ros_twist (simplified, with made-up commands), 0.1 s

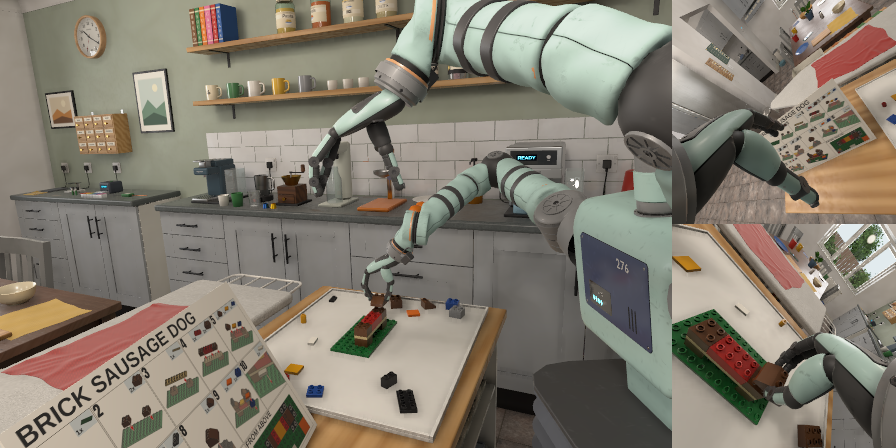R 443 -415 944, -1 0 -100, 92 -40 -1, 27, tips 13 19 104, 20 58 105, 6 58 105. L 486 107 1300, 0 0 -100, -100 0 0, 81, tips 13 10 103, 18 -89 104, 3 -90 105. Base. Camera 494 699 1385, 4 -97 -22, -100 -3 -6

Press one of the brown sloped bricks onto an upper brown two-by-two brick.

right_twist: {linear: {x: 0.000, y: 0.000, z: 0.000}, angular: {x: 0.00, y: 0.00, z: 0.00}}
right_gripper: {position: 0.012}
right_thumb: {thumb_x: 0.000, thumb_y: 0.000, thumb_z: 0.000}
right_index: {index_x: 0.000, index_y: 0.000, index_z: 0.000}
right_middle: {middle_x: 0.000, middle_y: 0.000, middle_z: 0.000}
left_twist: {linear: {x: 0.000, y: 0.000, z: 0.000}, angular: {x: 0.00, y: 0.00, z: 0.00}}
left_gripper: {position: 0.081}
left_thumb: {thumb_x: 0.000, thumb_y: 0.000, thumb_z: 0.000}
left_index: {index_x: 0.000, index_y: 0.000, index_z: 0.000}
left_middle: {middle_x: 0.000, middle_y: 0.000, middle_z: 0.000}
cmd_vel: {linear: {x: 0.000, y: 0.000}, angular: {z: 0.00}}
